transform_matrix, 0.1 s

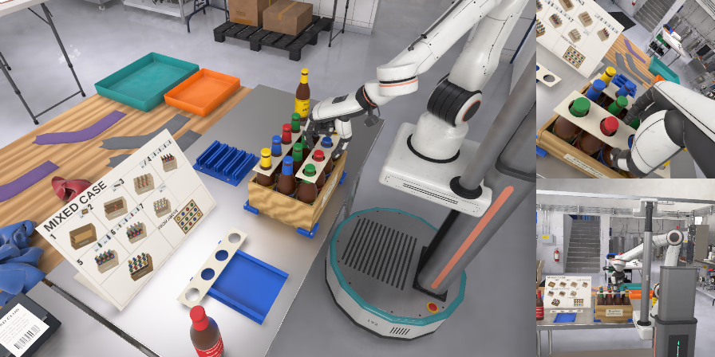R 351 303 226, 3 0 -100, 100 1 3, 32, tips 21 31 176, 22 105 178, 9 64 89, -15 60 80, -31 60 73. Base. Camera 137 1034 859, 34 -61 -71, -88 -48 0
matrix: -0.015 1.000 0.026 0.351 1.000 0.015 -0.004 0.303 -0.004 0.026 -1.000 0.226; gripper: 0.032; thumb: 0.021 0.031 0.176; index: 0.022 0.105 0.178; middle: 0.009 0.064 0.089; ring: -0.015 0.060 0.080; little: -0.031 0.060 0.073
base: 0.000 0.000 0.000

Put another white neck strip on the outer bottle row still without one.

matrix: -0.015 0.999 0.028 0.351 1.000 0.015 -0.001 0.303 -0.002 0.028 -1.000 0.206; gripper: 0.017; thumb: 0.022 0.045 0.174; index: 0.023 0.090 0.176; ring: -0.015 0.061 0.079; little: -0.031 0.059 0.073
